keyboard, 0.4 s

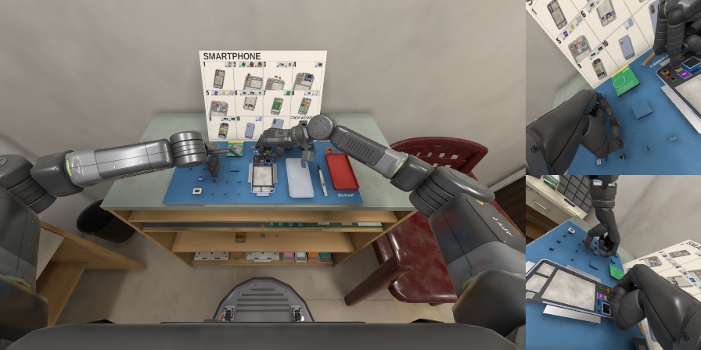R 1 470 439, -34 94 9, -91 -35 24, 0, tips 21 45 80, 17 48 124, 6 44 75, -10 40 66, -23 39 60. L -157 481 399, 0 100 2, 9 2 -100, 11, tips 17 -29 106, 18 -65 107, 6 -44 74, -10 -40 66, -22 -39 59. Base. Head 0 50. Camera 495, 0 79 61, 100 0 0

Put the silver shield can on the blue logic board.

R> index -1 -2 -1 L> x7 thumb -1 -5 0 index 0 7 0
